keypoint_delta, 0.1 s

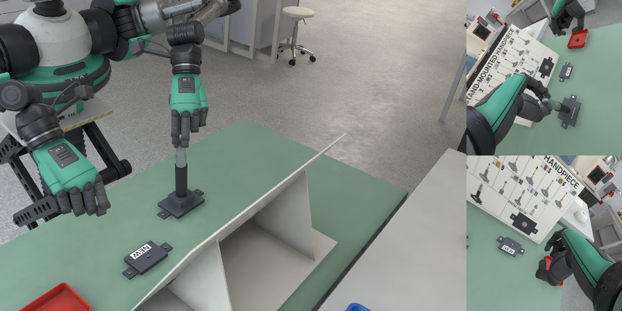R -222 503 568, 6 100 3, 77 -3 -64, 11, tips 17 28 106, 17 66 107, 7 44 74, -10 40 66, -21 40 59. L -85 474 776, -1 100 0, -14 0 99, 13, tips 16 -32 124, 24 -59 125, 6 -60 125, -10 -42 56, -22 -42 51. Base. Camera 656, 3 55 84, 100 -6 0

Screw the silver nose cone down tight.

R500500500504500497497500503t500500499i500500500m500500499r500500500l499500500 L501499500511501486490501512t498489497i499507498m500505498r500500500l501501501 B500500500
